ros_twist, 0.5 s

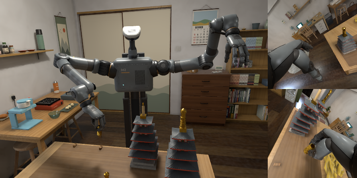R 515 -189 213, -2 0 -100, 54 84 -1, 13, tips 16 31 123, 25 64 125, 6 57 123, -13 41 57. L 497 504 545, 0 0 -100, -100 0 0, 96, tips 17 13 122, 29 -106 123, 6 -107 125, -18 -107 121. Base. Camera 1400 44 681, -96 -3 -28, -2 100 -4

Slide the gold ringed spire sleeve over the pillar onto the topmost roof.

right_twist: {linear: {x: 0.010, y: 0.137, z: 0.243}, angular: {x: -0.01, y: -0.01, z: -0.30}}
right_gripper: {position: 0.000}
right_thumb: {thumb_x: 0.001, thumb_y: 0.001, thumb_z: -0.002}
right_index: {index_x: 0.000, index_y: 0.000, index_z: 0.000}
right_middle: {middle_x: 0.000, middle_y: 0.000, middle_z: 0.000}
right_ring: {ring_x: 0.000, ring_y: 0.002, ring_z: -0.002}
left_twist: {linear: {x: 0.000, y: 0.000, z: 0.000}, angular: {x: 0.00, y: 0.00, z: 0.00}}
left_gripper: {position: 0.096}
left_thumb: {thumb_x: 0.000, thumb_y: 0.000, thumb_z: 0.000}
left_index: {index_x: 0.000, index_y: 0.000, index_z: 0.000}
left_middle: {middle_x: 0.000, middle_y: 0.000, middle_z: 0.000}
left_ring: {ring_x: 0.000, ring_y: 0.000, ring_z: 0.000}
cmd_vel: {linear: {x: 0.000, y: 0.000}, angular: {z: 0.000}}
